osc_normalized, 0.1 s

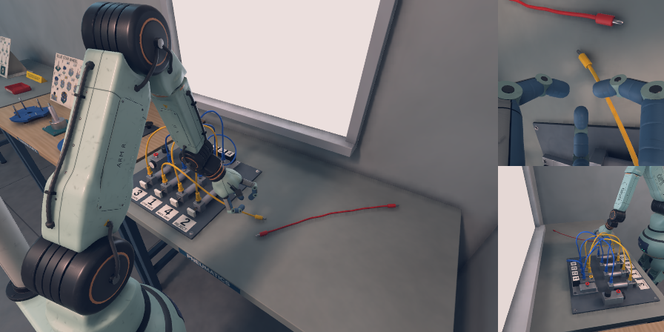R 441 -2 75, 37 -39 -84, -52 67 -54, 31, tips 0 -23 133, 20 12 133, -20 12 133. Base. Camera -60 -370 693, 65 46 -60, 57 -82 -1

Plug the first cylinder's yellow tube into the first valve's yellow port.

[0.003, -0.041, -0.058, -0.008, 0.015, -0.054, 0.57, 0.000, 0.000, 0.000, 0.000, 0.000, 0.000, 0.000, 0.000, 0.000, 0.000, 0.000, 0.000]
